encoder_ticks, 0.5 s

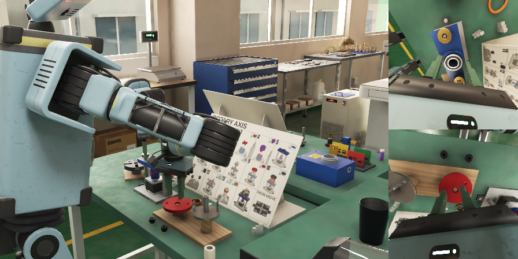R joints 70 51 -89 126 60 -83 58, 313 -203 92, 1 0 -100, -32 95 0, 33. L joints 84 14 -92 100 74 -88 -32, 376 -3 148, 0 1 -100, 87 -49 0, 50. Torso joints 507. Base. Camera -389 -1135 643, 62 73 -28, 76 -65 -2
2842,2629,1030,3480,2735,1109,2706,33,3004,2202,1006,3186,2886,1047,1680,50,507,0,0,2048

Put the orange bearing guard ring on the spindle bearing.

2842,2629,1031,3479,2736,1109,2706,33,3021,2235,1053,3122,2912,1026,1755,62,507,0,0,2048
